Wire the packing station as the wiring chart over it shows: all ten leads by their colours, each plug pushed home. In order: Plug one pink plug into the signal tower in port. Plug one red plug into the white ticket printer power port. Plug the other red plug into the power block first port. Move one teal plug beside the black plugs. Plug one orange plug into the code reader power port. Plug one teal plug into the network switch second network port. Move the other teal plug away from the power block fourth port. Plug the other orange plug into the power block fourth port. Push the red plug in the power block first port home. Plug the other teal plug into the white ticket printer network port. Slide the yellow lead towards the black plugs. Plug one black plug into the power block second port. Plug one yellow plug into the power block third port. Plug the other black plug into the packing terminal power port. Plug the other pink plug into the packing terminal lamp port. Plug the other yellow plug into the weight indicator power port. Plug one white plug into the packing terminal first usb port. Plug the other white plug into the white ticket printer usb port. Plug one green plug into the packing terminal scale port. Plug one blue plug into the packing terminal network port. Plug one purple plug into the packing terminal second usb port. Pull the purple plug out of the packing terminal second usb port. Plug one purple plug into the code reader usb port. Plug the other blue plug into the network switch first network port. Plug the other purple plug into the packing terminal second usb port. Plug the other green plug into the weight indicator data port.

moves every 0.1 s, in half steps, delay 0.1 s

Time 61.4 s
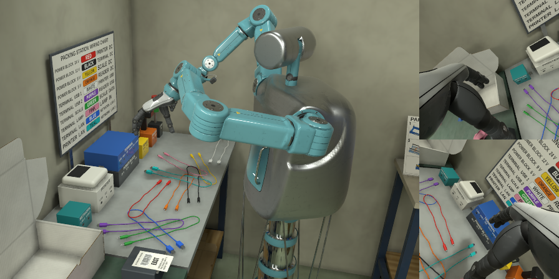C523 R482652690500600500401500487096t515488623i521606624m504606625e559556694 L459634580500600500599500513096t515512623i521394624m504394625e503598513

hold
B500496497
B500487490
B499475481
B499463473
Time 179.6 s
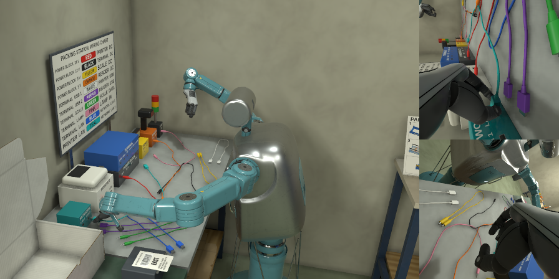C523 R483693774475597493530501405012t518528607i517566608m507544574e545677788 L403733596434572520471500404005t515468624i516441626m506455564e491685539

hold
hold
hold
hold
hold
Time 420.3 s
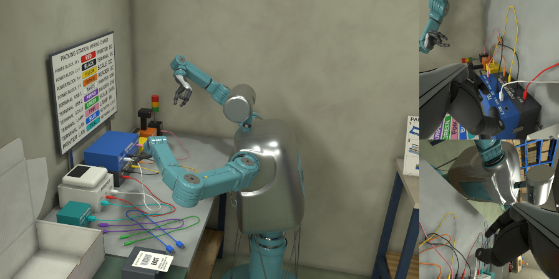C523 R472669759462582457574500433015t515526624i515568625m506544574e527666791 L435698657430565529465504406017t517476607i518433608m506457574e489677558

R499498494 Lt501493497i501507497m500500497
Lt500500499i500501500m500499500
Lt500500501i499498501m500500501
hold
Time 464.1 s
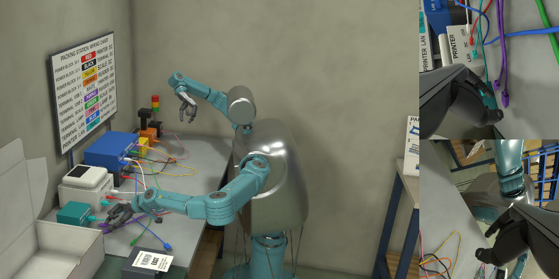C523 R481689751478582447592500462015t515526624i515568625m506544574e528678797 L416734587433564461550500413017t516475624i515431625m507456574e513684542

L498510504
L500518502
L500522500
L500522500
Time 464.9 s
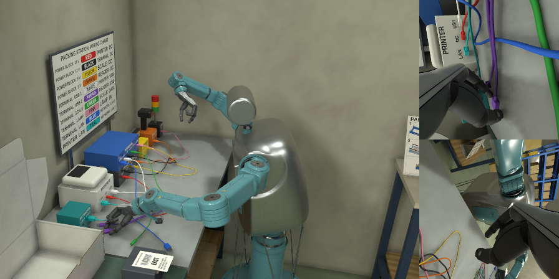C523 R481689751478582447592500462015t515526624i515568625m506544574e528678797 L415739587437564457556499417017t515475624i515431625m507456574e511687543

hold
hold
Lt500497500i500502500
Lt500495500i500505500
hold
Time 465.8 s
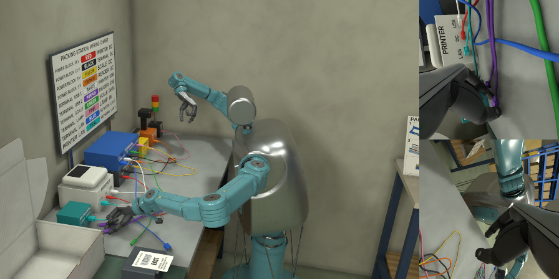C523 R481689751478582447592500462015t515526624i515568625m506544574e528678797 L415739587437564456557500418008t515469624i515437626m507456574e511687543

Lt500496500i501507499
Lt500498499i501505498
Lt501493498i502509497m500500498
Lt501488496i502513495m500500497
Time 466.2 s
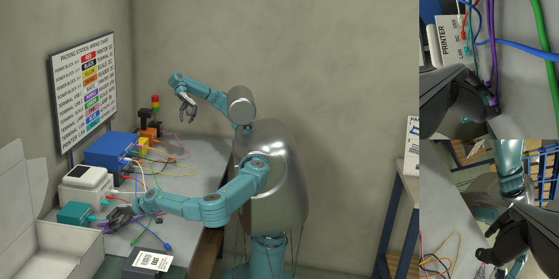C523 R481689751478582447592500462015t515526624i515568625m506544574e528678797 L415739587437564456557500418005t515468625i515439626m507456574e511687543

Lt501487496i502513496m500500497
Li502514496m500500497
L500496500m500500497
L500488500m500500497
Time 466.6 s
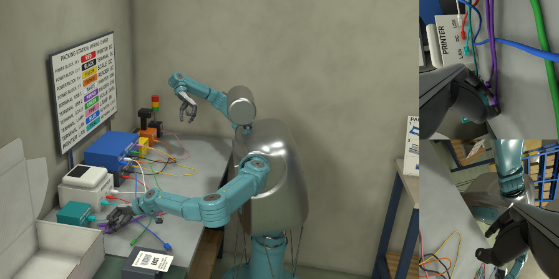C523 R481689751478582447592500462015t515526624i515568625m506544574e528678797 L416739587437564456557500418004t515467624i516440626m507456570e511687543

L498470500t501489497i502511496m500500497
L500458500t501493498i501507497m500500497
L500470500t501495498i501506498m500500497
Lm500500497
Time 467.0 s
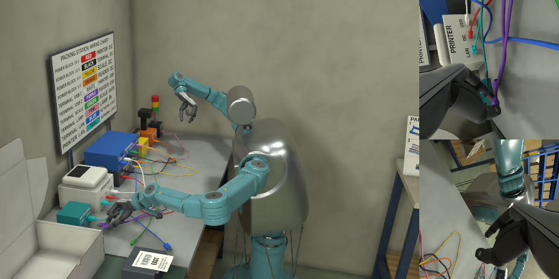C523 R481689751478582447592500462015t515526624i515568625m506544574e528678797 L416733587437564456557500418005t515468624i516440625m507456566e512684542

hold
Lt501494499
L500496502
L502486508500504500500e502486500
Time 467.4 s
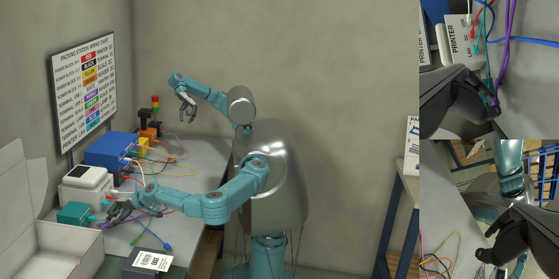C523 R481689751478582447592500462015t515526624i515568625m506544574e528678797 L415733587437564456557499418005t515468624i516440626m507456564e512684542

L503470520500506500500
L505446536500510500500
L508428550500514500500
L510416558500518500500
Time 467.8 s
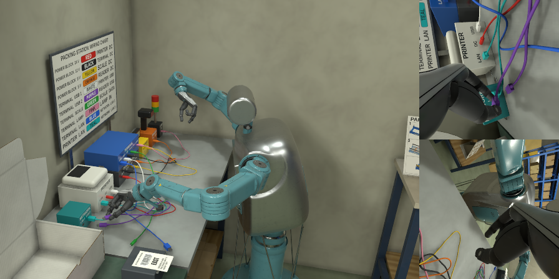C523 R481689751478582447592500462015t515526624i515568625m506544574e528677797 L416724593435564460552499415005t515468624i516440626m507456564e511681543

L510412562502518500500
L510422570502518500500e485456519
L511440580500518500500
L513464592500520500500
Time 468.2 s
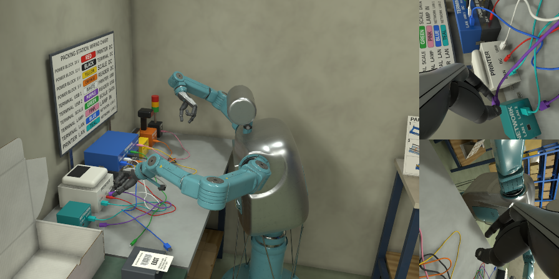C523 R481689751478582447592500462015t515526624i515568625m506544574e528677797 L418707607430564469541500409005t515468624i516440626m507456564e509673546

L515484600500520500500
L516494606502518500500e459482543
L516498610502518500500e456480550
L516500610500518500500e456482554
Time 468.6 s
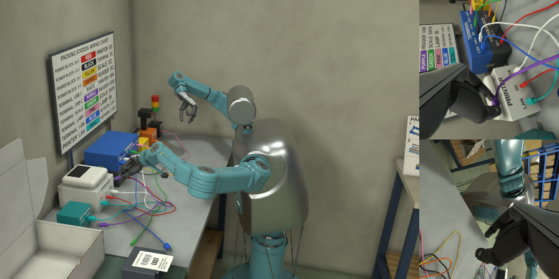C523 R481689751478582447592500462015t515526624i515568625m506544574e528678797 L421704629427564479528500404005t515468624i516440626m507456564e502668554

L516500610500520500500
L516502610502520500500
L516502610502518500500
L516500610502518502500e462492569
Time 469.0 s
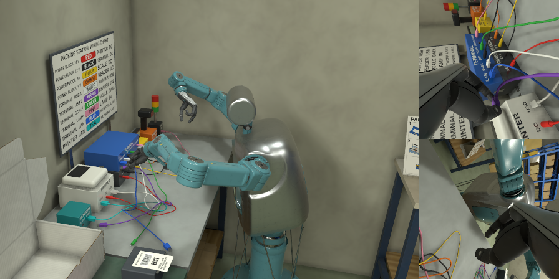C523 R481689751478582447592500462015t515526624i515568625m506544574e528678797 L425704656424565491513501401005t515468624i516440626m507456564e490665570

L516498610502520502500e466492571
L516498608500520500500t501492498m500500501e470492575
L516500608500518500500t501493498i501505498e473496579
L516500610502518500500e477498583
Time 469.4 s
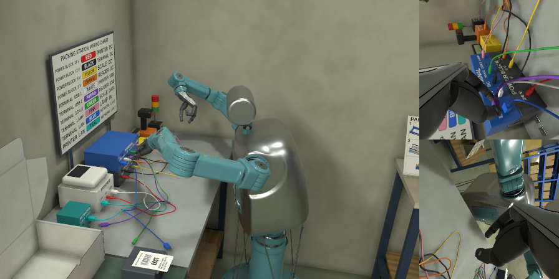C523 R481689751478582447592500462015t515526624i515568625m506544574e528678797 L428704679423564501499501400005t515468624i516440626m507456565e483663586

L516502610502520500500i501506498
L514502608502520502500
L513508604500518500500t500492498i501508498m500500499
L507518590500516500500t500491498i501509498m500499498
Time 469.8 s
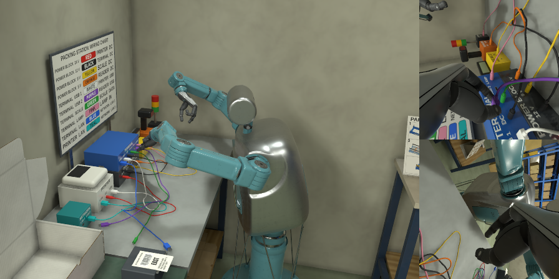C523 R481689751478582447592500462015t515526624i515568625m506544574e528677797 L431704700424564511487501401005t516467624i516440625m507456565e480664600

L502530574502514500500t501489497i502511497e494520562
L496534546502510500500t502488496i502512496
L491530524t502487496i502513496
L492518508500502502500t502489497i501511497m500500499
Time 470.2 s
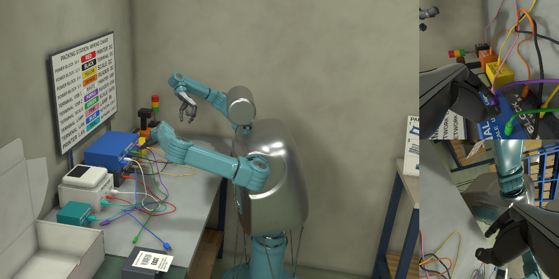C523 R481689751478582447592500462015t515526624i515568625m506544574e528678797 L431710714426565517479502402004t515467624i516440626m507455563e479667613

Lt501493498i500507498
Lt501495498i500506498m500501500
Li501506498m500501501
Lm500501502
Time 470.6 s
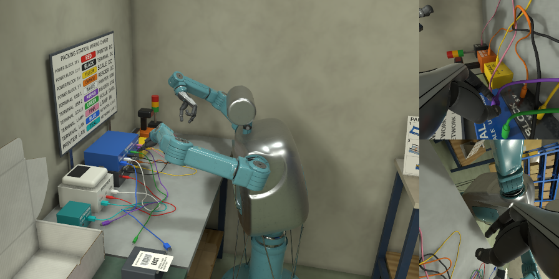C523 R481689751478582447592500462015t515526624i515568625m506544574e528678797 L430712714425564518478501402005t515468624i516440626m507456564e479669614

Lt501493499
hold
hold
hold
hold
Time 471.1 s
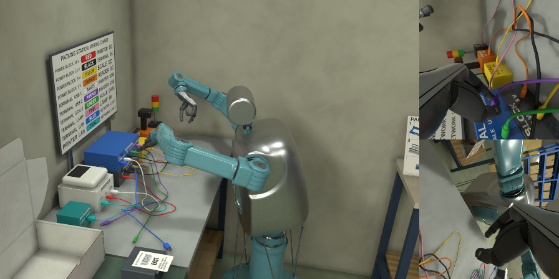C523 R481689751478582447592500462015t515526624i515568625m506544574e528678797 L430712714425564518478501402005t515468624i516440626m507456565e478669614

hold
hold
hold
hold
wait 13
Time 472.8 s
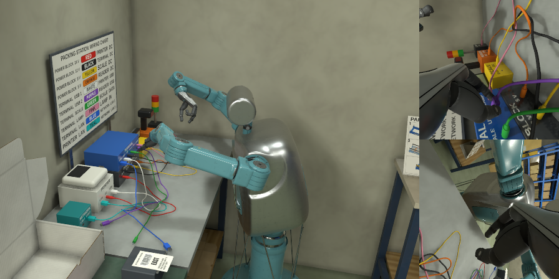C523 R481689751478582447592500462015t515526624i515568625m506544574e528678797 L430712714425564518478501402005t515468624i516440626m507456565e478669614

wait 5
L492504500500500496500
L486506500500500494500
L486506502
L492502502
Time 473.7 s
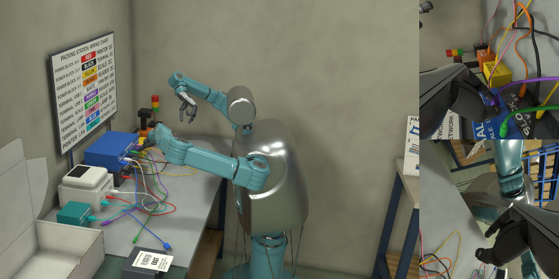C523 R481689751478582447592500462015t515526624i515568625m506544574e528678797 L428713715427566518478502402005t515468624i516440626m507456565e478670615

L494500502
L494500502500500498500
L492498502500498492500
L490496502502498488500
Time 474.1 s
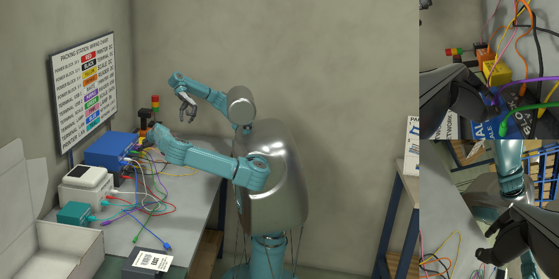C523 R481689751478582447592500462015t515526624i515568625m506544574e528678797 L427713715429568517478502402005t516468624i516440626m507456565e478670617

Lt502492497e502498504
Lt501490497i501508498m500499499
Lt501492497i501506498
Lt500491498i501508498
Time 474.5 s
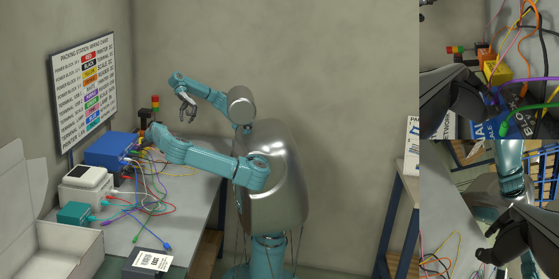C523 R481689751478582447592500462015t515526624i515568625m506544574e528678797 L427713715431570518479504402005t517467624i516440626m507455564e479670617

Lt500490497i502510497
Li501510497m500500499
Lt500489496i502512496
L494498496500504500500t501479492i503521491m499500501
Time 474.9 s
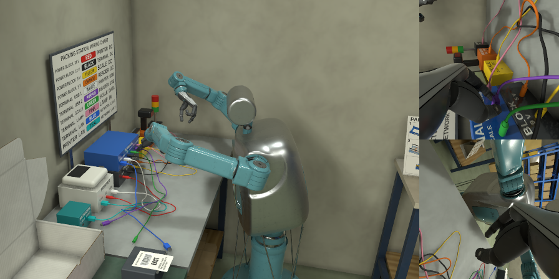C523 R481689751478582447592500462015t515526624i515568625m506544574e528678797 L427713715431570518479504402004t517467624i516440626m507455563e479670617

L490498494500512500500t503467484i507533483
L486500494500512500500t504463480i508537479
L486500496500508500500m500500499
L484500499500506500500
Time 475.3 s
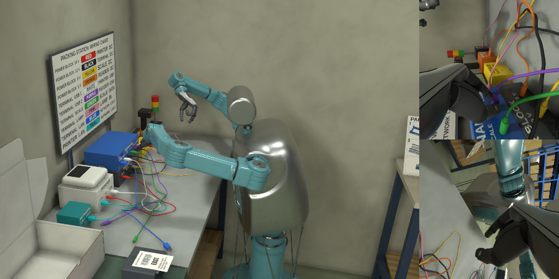C523 R481689751478582447592500462015t515526624i515568625m506544574e528678797 L426712715433570522472504404002t516465623i516441625m506455564e478673616

L482502499500506500500t504464481
L482502499498506500500
L482502501500506500500
L484500499
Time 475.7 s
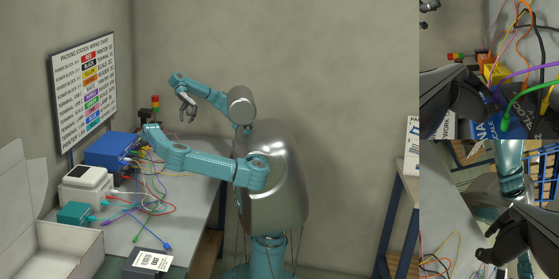C523 R481689751478582447592500462015t515526624i515568625m506544574e528678797 L424712715435571526467504406002t518465623i516440625m506455563e477677617

hold
L486502498
hold
Lt500468485i507534482
L488502498t500484494i503517494
L492502496t500501500i500499500
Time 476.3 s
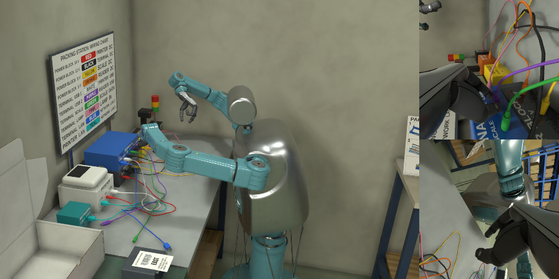C523 R481689751478582447592500462015t515526624i515568625m506544574e528678797 L424712715435571527466504406003t519465623i516440625m506455563e477678617

L494502496
L498502498t499502500i499499499
L504494498t500503500i500500499
L506480498t500504500i500498500
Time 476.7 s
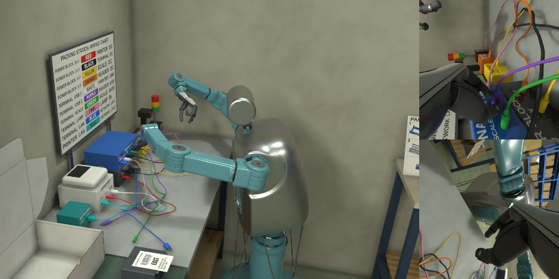C523 R481689751478582447592500462015t515526624i515568625m506544574e528678797 L424712715434571526467504406006t519467623i516436626m506455563e477677617

L510460498t499506501i500496500m500502503
L514444498t497505501m500501504
L514448498m500501508
L510462498
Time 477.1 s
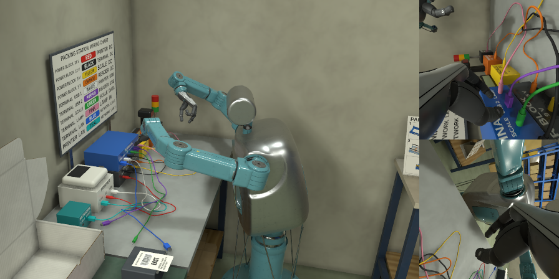C523 R481689751478582447592500462015t515526624i515568625m506544574e528678797 L426702714434571526467504406013t517473624i516432626m506457568e478672615

L520472497t499501500i500501500m500500503e506472492
L536472493m500500502
L554476488m500500502
L566486486
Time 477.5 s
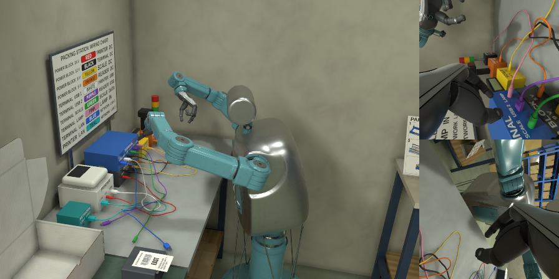C523 R481689751478582447592500462015t515526624i515568625m506544574e528678797 L432697713434571526467504406014t516473624i516433626m506457572e479667613

L560494488m500500502
L544500491e509472482
L524500495
hold
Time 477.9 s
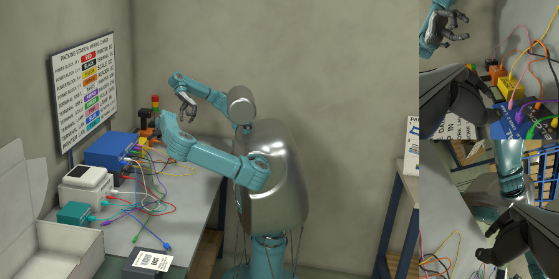C523 R481689751478582447592500462015t515526624i515568625m506544574e528678797 L443696711434570526467504406014t516474624i516433626m506457574e481660607

hold
hold
B501505493
B503515477
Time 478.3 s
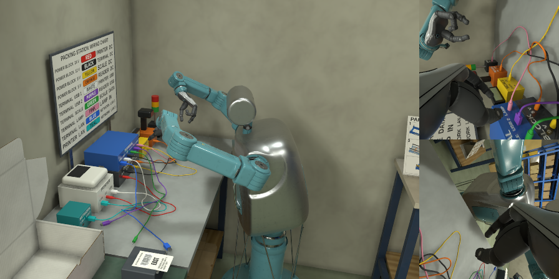C523 R481689751478582447592500461015t515526624i515568625m506544574e528678797 L443696711434571526467504406014t516474624i516433626m506457574e481659606

B505526460
B506533450
B506533450
B505526461
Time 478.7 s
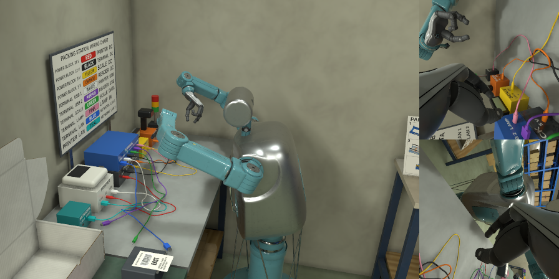C523 R489689751471582450587500450015t515526624i515568625m506544574e539678792 L447696716438571534455504411014t516474624i516433626m506457574e473659608

B502513479
hold
hold
hold
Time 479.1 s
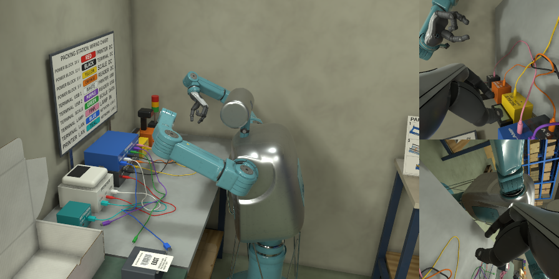C523 R493689752469582452584500446015t515526624i515568625m506544574e548678788 L449696719440571538450504413014t516474624i516433626m506457574e468659609

hold
hold
hold
L500502490497498497500t499497500i499503500
L497504478496492491500t500496499i500504499
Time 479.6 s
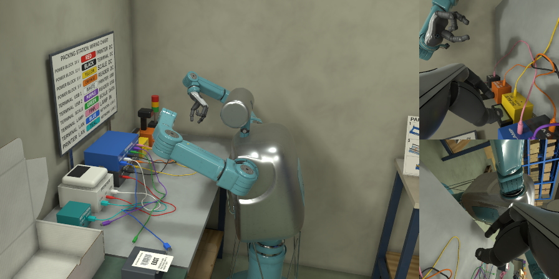C523 R493689752469582452584500446015t515526624i515568625m506544574e547678789 L449696719440571537451504413014t516474624i516433626m506457574e468659610

L494510452493484485500t500499500i500502500
L489518429490478482500t500498499i500503499
L487522413490474480500t500494499i501507499m500499498e503484438
L486524407491472477500t499500500i500501500m500499500e505486436
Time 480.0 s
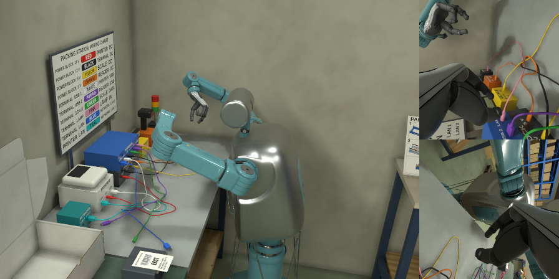C523 R493689752469582452584500446015t515526624i515568625m506544574e547678789 L447699707445579526462504408008t515470624i515437625m506457574e468658603

L486524405491470475500t500496499i500504499m500500499e505494429
L484524405493470475500t500503501i499496501m500500502e505502436
L484526405493472475500e507506429
L483524403495472475500e510508432
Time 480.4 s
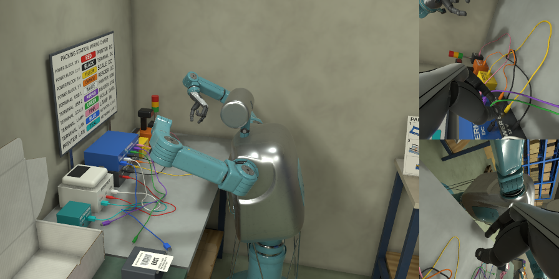C523 R493689752469582452584500446015t515526624i515568625m506544574e548678789 L444705684457590509486503401007t515469624i515437625m507456574e469657585

L485524403496470474500e513510430
L483528403496470474500
L483524403498470474500
L483528403500470473500
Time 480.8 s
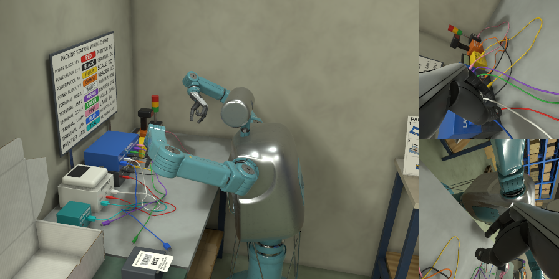C523 R493689752469582452584500446015t515526624i515568625m506544574e548677788 L442710665471596501506502400009t515470624i515436626m507456575e471659573

L481528404503470475500e528526429
L483526401503472475500e532526430
L483524401503472475500e534532431
L483526401505470476500e539532436
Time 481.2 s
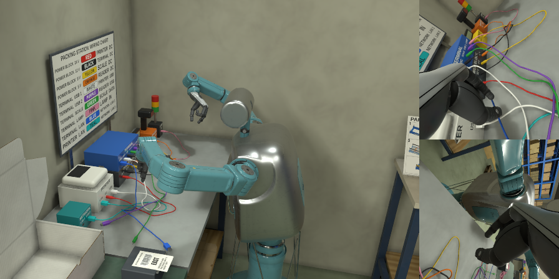C523 R493689752469582452584500446015t515526624i515568625m506544574e547678789 L439716644490600499527502404009t515470624i515436626m507456575e477665557

L482528399507470476500e542534438
L483526401509470476500e545534441
L485532409508472478500e539534453
L487536423508476482500e535530462
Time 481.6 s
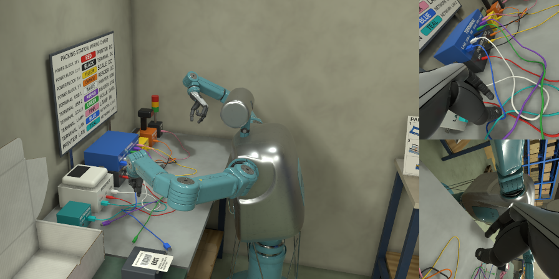C523 R493689752469582452584500446015t515526624i515568625m506544574e548678789 L436721623507600505548501412009t515470624i515436626m506456575e486673544

L491534449506484489500
L496526470503492493500
L497514488
L499504496500498500500
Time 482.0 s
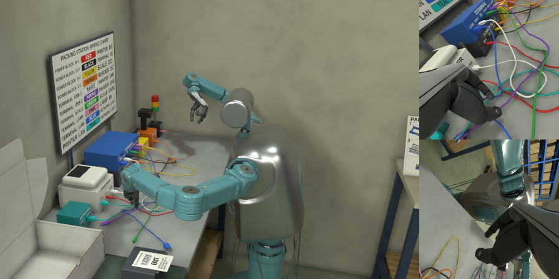C523 R493689752469582452584500446015t515526624i515568625m506544574e548678789 L435728614515598510556500417009t515470624i515436626m507456575e491678538

hold
hold
L500516502
L500530502
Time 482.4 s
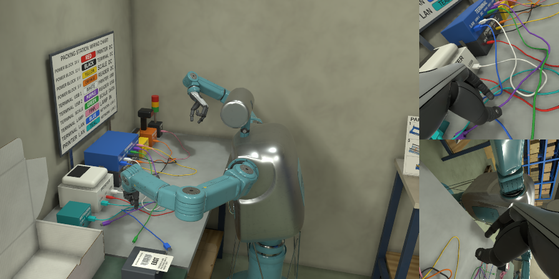C523 R493689752469582452584500446015t515526624i515568625m506544574e548678789 L435728614514598510557500418009t515470624i515436626m507456575e491678538

L500532502
L500524500
L500516500
L500508500
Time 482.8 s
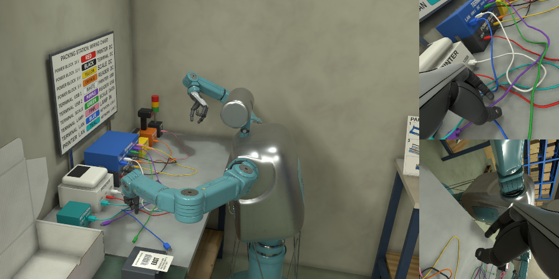C523 R493689752469582452584500446015t515526624i515568625m506544574e547678788 L435734614514598510557500418009t515470624i515436626m507456575e491680538

hold
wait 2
Lt500495500i501505500
hold
Lt500495500i501506500
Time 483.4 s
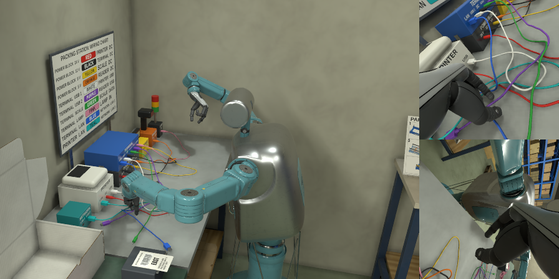C523 R493689752469582452584500446015t515526624i515568625m506544574e547678788 L435735614514598510557500418008t515470624i515437626m506456575e491680538

Lt500496500i500506500
Lt500496500i500506500
Lt500496500i501506500
Lt500496500i501506499
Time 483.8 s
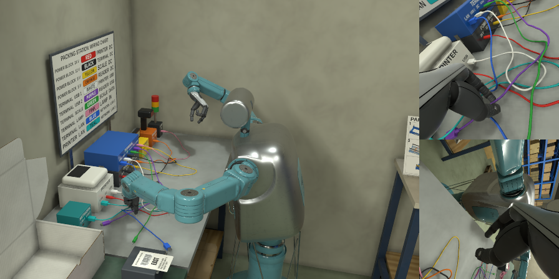C523 R493689752469582452584500446015t515526624i515568625m506544574e547678788 L435735614514598510557500418000t515463624i516445626m506456575e491680538

Lt500495500i501507498
Lt500494500
Lt500493499
Lt500494498i501507498m500500499
